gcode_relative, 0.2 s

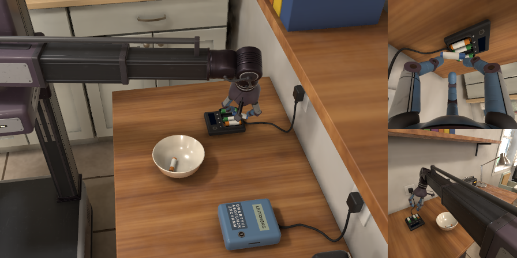R 92 822 105, -39 10 -92, -76 -60 25, 36, tips 0 -28 147, 24 18 146, -18 10 144. Camera 1065 525 976, -71 11 -69, 15 99 0

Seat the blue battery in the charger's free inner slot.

G91 G1 X-20.4 Y-6.2 Z-0.4 A0.6 B-0.3 C7.7 S22.8
M100 (thumb) 0.0 -3.1 1.0
M100 (index) 2.5 1.3 1.0
M100 (middle) -3.1 1.7 1.5
